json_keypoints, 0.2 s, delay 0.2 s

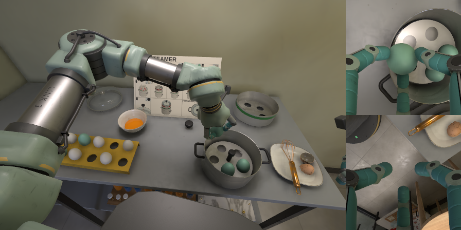R 351 -348 217, 0 0 -100, 41 -91 0, 36, tips 0 -26 146, 22 13 147, -22 13 147. L 486 -49 154, 30 -29 -91, 2 -95 31, 37, tips 0 25 147, 24 -14 147, -22 -13 146. Base. Head 14 44. Camera 106 18 566, 69 17 -70, 24 -97 0
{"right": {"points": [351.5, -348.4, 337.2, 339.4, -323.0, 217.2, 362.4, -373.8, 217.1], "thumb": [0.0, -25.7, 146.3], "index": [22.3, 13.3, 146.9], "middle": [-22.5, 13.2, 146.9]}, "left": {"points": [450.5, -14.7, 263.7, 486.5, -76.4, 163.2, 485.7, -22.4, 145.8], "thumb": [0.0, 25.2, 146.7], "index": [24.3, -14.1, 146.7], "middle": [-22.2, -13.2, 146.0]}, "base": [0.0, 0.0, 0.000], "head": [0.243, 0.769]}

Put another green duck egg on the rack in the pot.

{"right": {"points": [351.4, -348.5, 337.2, 339.4, -323.2, 217.3, 362.2, -373.7, 217.2], "thumb": [0.0, -25.5, 146.2], "index": [21.8, 13.4, 146.1], "middle": [-21.9, 12.7, 146.1]}, "left": {"points": [448.1, -109.8, 257.9, 484.8, -164.6, 155.5, 483.7, -124.9, 142.4], "thumb": [0.0, 16.8, 143.7], "index": [12.7, -6.2, 141.9], "middle": [-13.3, -7.8, 142.2]}, "base": [0.0, -0.2, 0.000]}
